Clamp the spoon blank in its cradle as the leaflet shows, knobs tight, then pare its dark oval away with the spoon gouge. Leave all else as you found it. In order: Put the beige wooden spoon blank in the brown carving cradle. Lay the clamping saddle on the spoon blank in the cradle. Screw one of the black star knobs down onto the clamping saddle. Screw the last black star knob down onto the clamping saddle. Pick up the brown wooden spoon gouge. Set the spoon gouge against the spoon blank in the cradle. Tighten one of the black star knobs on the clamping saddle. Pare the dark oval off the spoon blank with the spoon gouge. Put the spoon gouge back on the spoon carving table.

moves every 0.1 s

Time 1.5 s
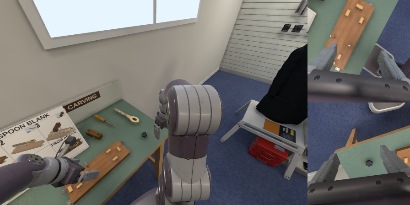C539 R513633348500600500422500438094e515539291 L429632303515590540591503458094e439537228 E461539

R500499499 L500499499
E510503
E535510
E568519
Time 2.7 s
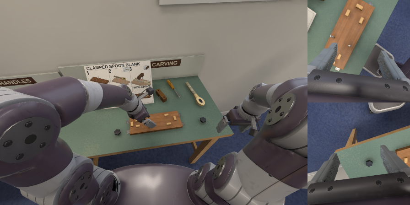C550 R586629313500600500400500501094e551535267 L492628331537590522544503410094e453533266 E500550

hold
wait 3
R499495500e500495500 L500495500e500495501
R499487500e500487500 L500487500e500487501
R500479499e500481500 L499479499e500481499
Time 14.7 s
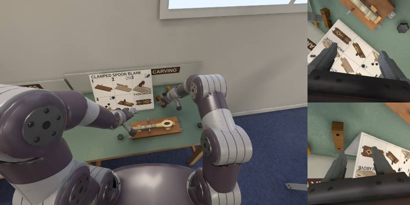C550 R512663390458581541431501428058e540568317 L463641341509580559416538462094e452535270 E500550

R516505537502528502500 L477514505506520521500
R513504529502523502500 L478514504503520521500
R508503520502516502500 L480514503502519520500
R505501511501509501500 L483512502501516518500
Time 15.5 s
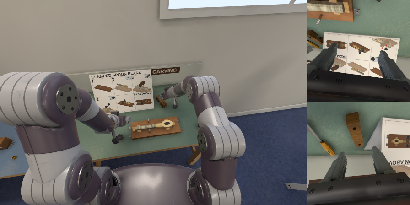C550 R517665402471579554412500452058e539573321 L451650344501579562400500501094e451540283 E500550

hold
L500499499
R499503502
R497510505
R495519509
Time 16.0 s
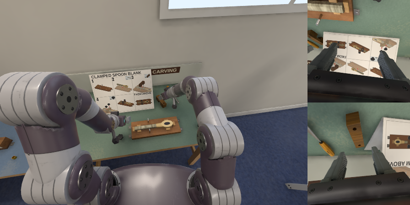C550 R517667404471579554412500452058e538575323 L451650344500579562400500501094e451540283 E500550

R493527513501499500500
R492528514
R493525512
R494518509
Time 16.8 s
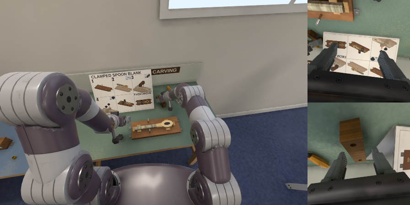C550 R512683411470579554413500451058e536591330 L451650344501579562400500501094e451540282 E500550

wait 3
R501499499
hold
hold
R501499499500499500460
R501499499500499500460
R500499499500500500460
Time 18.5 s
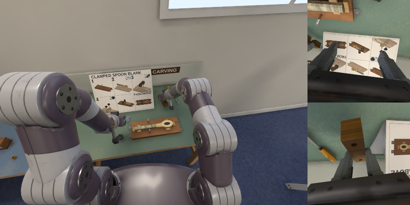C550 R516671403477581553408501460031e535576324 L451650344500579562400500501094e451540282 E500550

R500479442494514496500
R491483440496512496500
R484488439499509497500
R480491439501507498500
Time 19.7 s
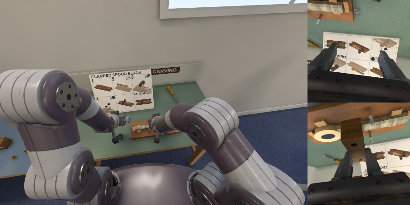C550 R501661349491579560401499486031e528559283 L451650344501578562400500501094e451539284 E500550

hold
R496500500
R490500502500499500500e491500507
R482501504e485499511 Le500500498
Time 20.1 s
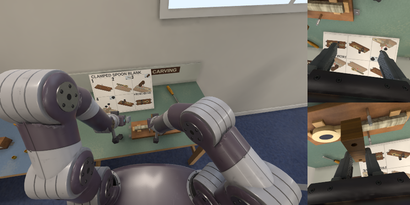C550 R498662349491579560401499486031e526559284 L451650344500578562400500501094e451539284 E500550

R476503506500499499500
R479504505
R486503503
R494504501
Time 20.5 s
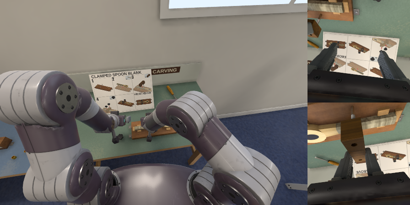C550 R490664352491580560401500485031e519560289 L451650344501579562400500501094e451539283 E500550

R499505499
R501505499
R500504499
R500503499
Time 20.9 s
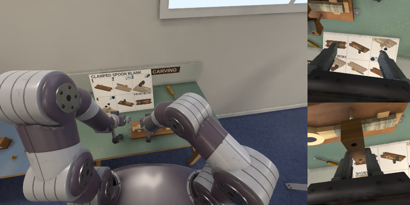C550 R490666352491579561401500485031e518562289 L451650344500579562400500501094e451539283 E500550

hold
hold
R500503499
R500508498
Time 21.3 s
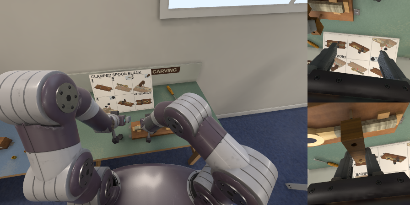C550 R490667352491579560401500485031e518563290 L451650344501579562400500501094e451539283 E500550

R500514498
R501518498
R501518498
R501516498
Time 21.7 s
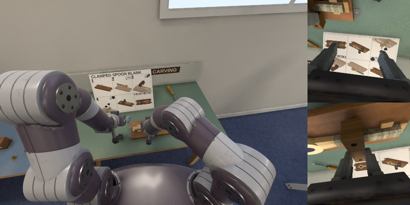C550 R490674352491579560401500485031e516568291 L451650344501579562400500501094e451539283 E500550

R500511497
R500506497
hold
hold
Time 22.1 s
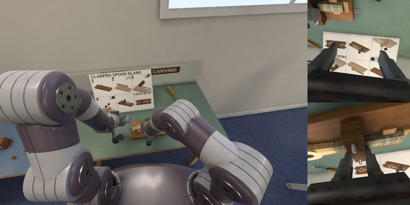C550 R490677352491579560401500485031e515571292 L451650344500579562400500501094e451539283 E500550

R501500498500499500517 L498504495493500500466
R501499497 L495511492486500501500
R501492496500500500500 L493517489479500501500
R502484494 L490522486474499501500
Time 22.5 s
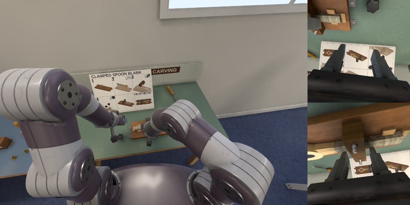C550 R490676351491579560401500485048e516570292 L449654341500589546400500501060e450539286 E500550

R508476492501499501500 L489525485472499501500
R516471491502498503500 L491525485473500499500
R531473490504496504500e535482477 L493521487477500499500
R544480491506495503500e535484481 L495515489483500499500
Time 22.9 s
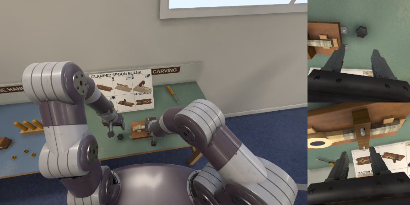C550 R497665347486577563402497481048e526562283 L445665335500600508400500501060e448545299 E500550

R553490489503495500500 L498508493491500500500
R555499487499495498500
R547504488496497497500 L500500499
R533505490496499496500
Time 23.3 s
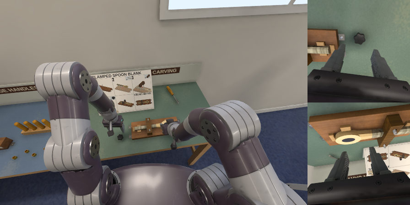C550 R519665342482577562403498474048e537558281 L444669334500600500400500501060e446548304 E500550

R518503494497500497500
hold
R502500499
hold
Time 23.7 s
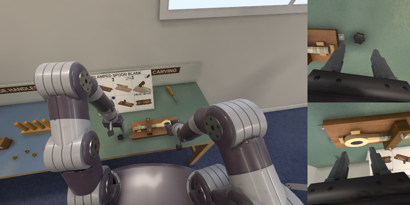C550 R523666341484579560403500474048e539557281 L444669334500600500400500501060e447548304 E500550

hold
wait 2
R500500499 L500499498
hold
hold
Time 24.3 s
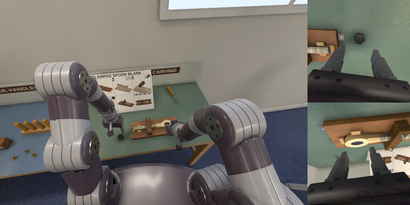C550 R524666341485579560403500474048e539557281 L444669334500600500400500501060e447548304 E500550

hold
L500510499
L500521499
L500530499
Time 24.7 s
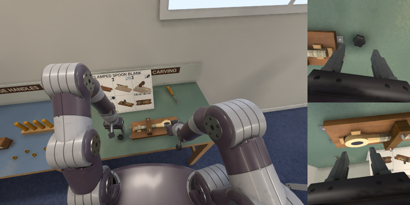C550 R523666341484579560403500474048e539557282 L444675334500600500400500501060e446551307 E500550

L499536499
L499535499
L500530499
L500522499500500500500
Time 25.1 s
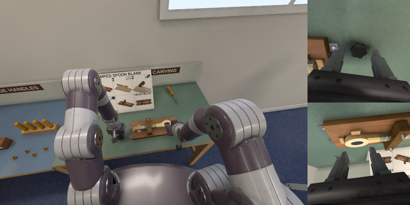C550 R524666341485579560403500474048e539557281 L443690333500600500400500501060e445562318 E500550

L500515499
L500507499
hold
hold
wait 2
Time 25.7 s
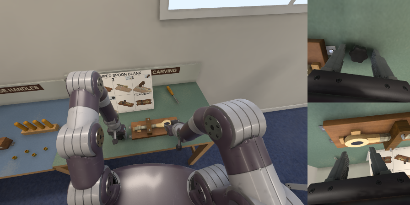C550 R523666341484579560403500474048e539557281 L443693333500600500400500501060e445566321 E500550

L501499499500500500460
L501499499500500500460
L500499499500500500460
L500499499500500500490
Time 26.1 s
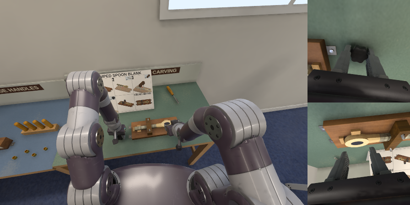C550 R523666341484579560403500474048e539557281 L443693333500600499400500500037e445566321 E500550

L500496499500500500490
L501490500501500500490
L505481502501497500500
L513473506500492500500
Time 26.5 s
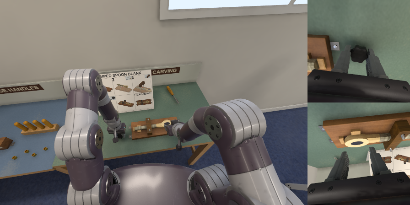C550 R524666341485579560403500474048e539557281 L445687334500600500400500497037e446562318 E500550

L523469513499486500500
L534468520499480499500
L542470525500474499500
L545474527500471499500
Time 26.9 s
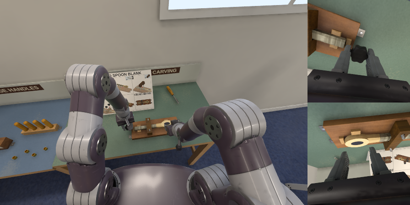C550 R523666341485579560403500474048e539557281 L460674344500600500406500465037e455555312 E500550

L544478526500470499500
L543482526500470499500
L541486524500471499500
L539489523500471499500
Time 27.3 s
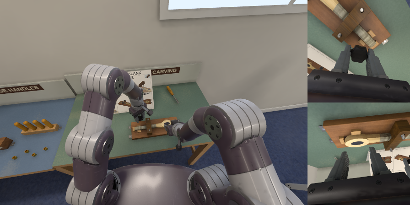C550 R523666341485579560403500474048e539557281 L478667355500600499430500428037e465555312 E500550

L533492520500475499500
L524495514500481499500
L515497508501489499500
L506499503501495499500
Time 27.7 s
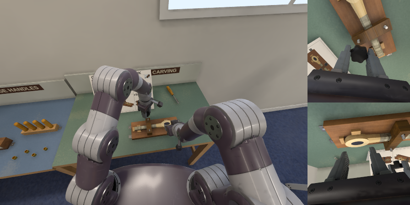C550 R523666341484579560403500474048e539557281 L487665360501600500449500414037e470558313 E500550

L501499500
L499499499500500500500
hold
hold
L500504499
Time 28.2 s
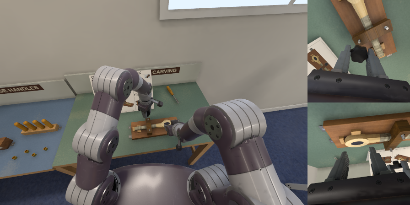C550 R523666341484579560403500474048e539557281 L487666360501600500450500413037e470558314 E500550

L501508498
L502513498
L502515498
L501514499
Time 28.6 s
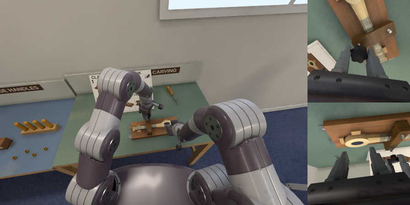C550 R523666341484579560403500474048e539557281 L488672360501600500450500414037e471561316 E500550

L500510499
L500507499
R500499499 L499505499
L499503499
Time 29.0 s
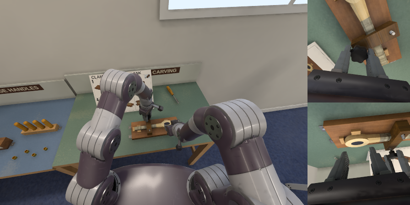C550 R523666341484579560403500474048e539557281 L488675360501600500450500414037e472564317 E500550

L500502499
hold
hold
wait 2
L500501499
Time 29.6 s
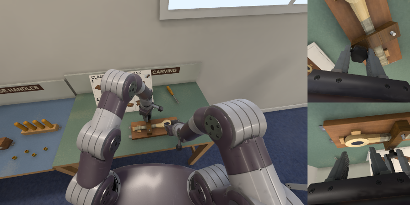C550 R524666341484579560403500474048e539557281 L488676360501600500450500414037e472564318 E500550

L500503499499500500510
L500502499499500500504
L501500499
L510499495
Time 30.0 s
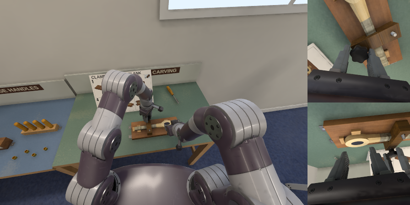C550 R524666341484579560403500474048e539557281 L488677360501600499450500414041e472565318 E500550

L515499494
L496499506
L474500518
L473500513501501499500
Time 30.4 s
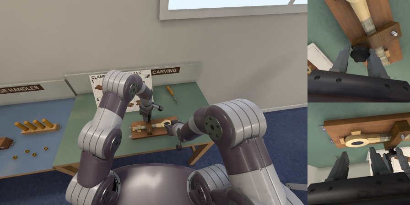C550 R523666341484579560403500474048e538557282 L486677362501600498450499413041e471566320 E500550

L489500499
L514499484
L532498478
L528498486
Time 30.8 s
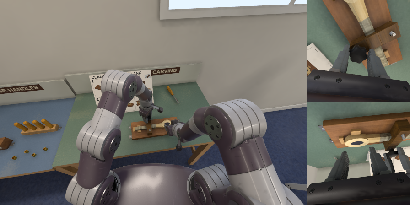C550 R524666340485579560403500474048e539557281 L490677357502600500449500414041e474564317 E500550

L510498500
L485500515
L466501521
L472500514
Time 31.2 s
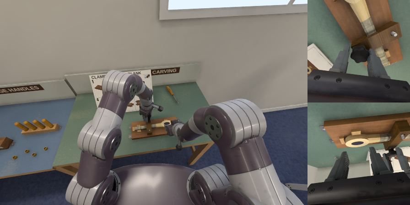C550 R523666341484579560403500474048e539557282 L486677362501600499449499414041e471566320 E500550

L489500499
L515499484
L533498478
L527498486
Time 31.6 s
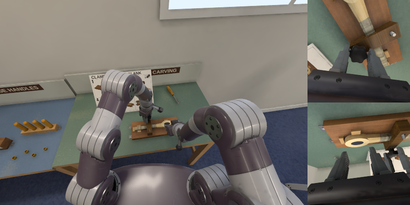C550 R524666340485579560403500474048e539557281 L490677357501600499449500414041e473564317 E500550

L510498500
L485499515
L467501521
L472501514
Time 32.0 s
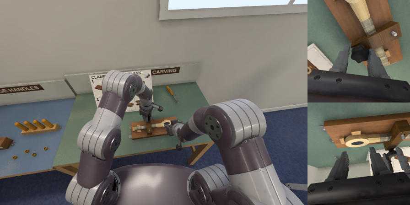C550 R523666341484579560403500474048e539557282 L486677362501600499449499414042e471566320 E500550

L489500499
L514499484
L533498478
L528498485
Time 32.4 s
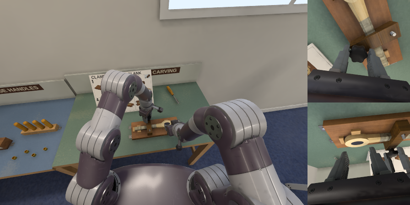C550 R524666340485579560403500474048e539557281 L490677357501600499449500414041e473564317 E500550

L511498500
L485499516
L466501521
L471500514
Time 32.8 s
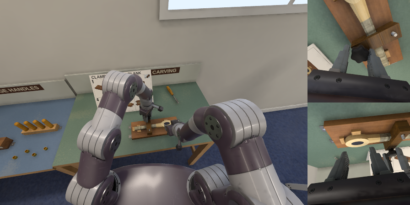C550 R523666341484579560403500474048e539557282 L486677362501600499449499414041e471566320 E500550

L488500499
L515499484
L533498478
L528498485
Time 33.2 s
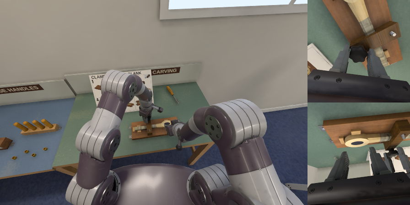C550 R524666340485579560403500474048e539557281 L490677358501600500449500414042e473564317 E500550

L511499500
L485500515
L466501521
L471500514
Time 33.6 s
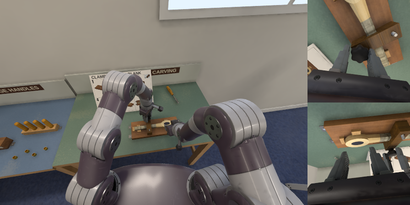C550 R523666341484579560403500474048e538557282 L486677362501600499449499414041e471566320 E500550

L489500499
L515499484
L533498477
L527498486
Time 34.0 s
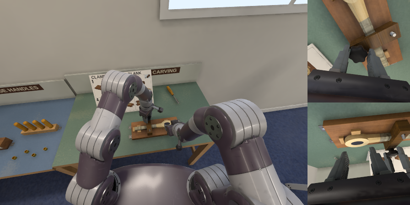C550 R524666340485579560403500474048e539557281 L490677357501600500449500414041e473565317 E500550

L510498500
L485499515
L467501522
L473501518
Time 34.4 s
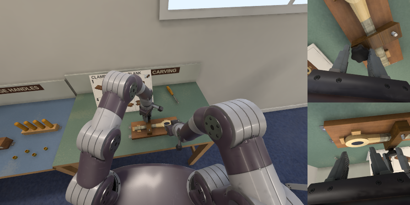C550 R523666341484579560403500474048e539557282 L486677362501600499449499414042e471566320 E500550

L490500509
hold
hold
L498499494
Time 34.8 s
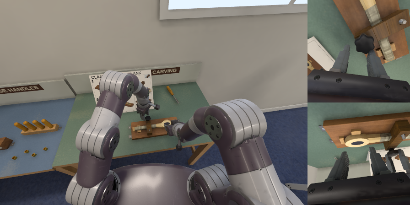C550 R524666341484579560403500474048e539557281 L483677364501600499449500414041e469567320 E500550

L499499489
L515499482
L532499478
L528499485
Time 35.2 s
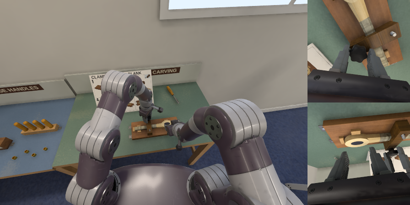C550 R524666340485579560403500474048e539557281 L490677357501600500449501414042e474565317 E500550

L511498500
L485499515
L466500521
L471500514
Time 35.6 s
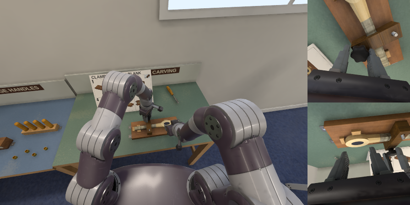C550 R523666341484579560403500474048e538557282 L486677362501600499449500414041e470566320 E500550

L489500499
L515499483
L533498478
L528498486
